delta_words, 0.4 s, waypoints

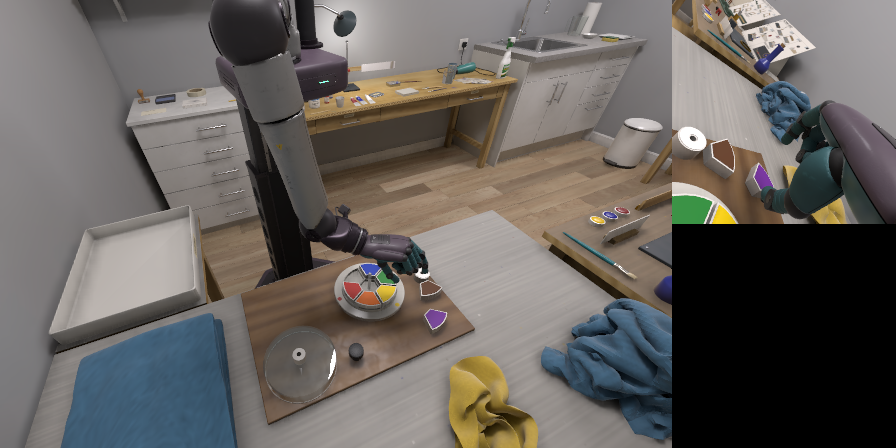R 148 521 444, 47 86 -20, 87 -49 -5, 34, tips 15 13 124, 16 81 126, 6 43 74, -10 40 65, -21 39 59. Base. Camera 638, -2 64 77, 100 3 0

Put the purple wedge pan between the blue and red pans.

R right 43 down 18 near 53 tipaway 27 cw 21t500500500i500500500m500500500r500500500l500500499 B500500500
